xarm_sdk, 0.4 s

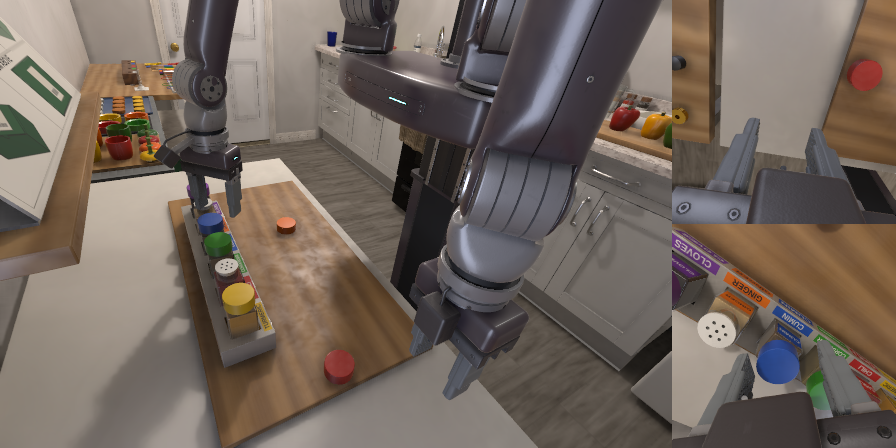R 447 -57 145, 1 0 -100, -72 70 0, 63. L 298 401 163, 0 0 -100, 0 -100 0, 47. Base. Camera 525 525 495, -43 -71 -57, -88 47 7
right.set_servo_cartesian([447.1, -57.3, 144.8, -179.8, 0.2, -134.2])
right.set_gripper_position(570)
left.set_servo_cartesian([298.4, 401.0, 163.1, -179.8, 0.1, 0.0])
left.set_gripper_position(422)
base.move(0.0, 0.0, 0.0)

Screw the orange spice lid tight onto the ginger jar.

right.set_servo_cartesian([372.5, -79.0, 130.8, -180.1, 0.3, -86.3])
left.set_servo_cartesian([298.5, 401.0, 163.2, -179.8, 0.0, 0.0])
base.move(0.1, -0.1, 0.0)
